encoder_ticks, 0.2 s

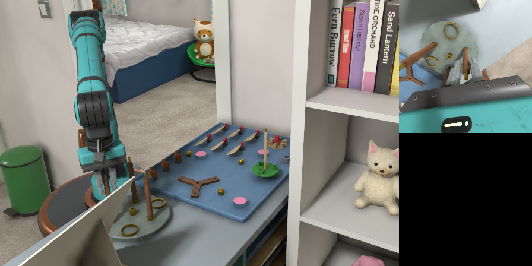R joints 45 7 98 0 76 169, 528 -468 904, -1 0 -100, -56 -83 0, 23. Camera 1265 -1148 1494, -49 76 -42, 85 52 -6
2559,2127,3158,2046,2907,3974,23

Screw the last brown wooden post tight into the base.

2560,2126,3161,2048,2901,3853,29
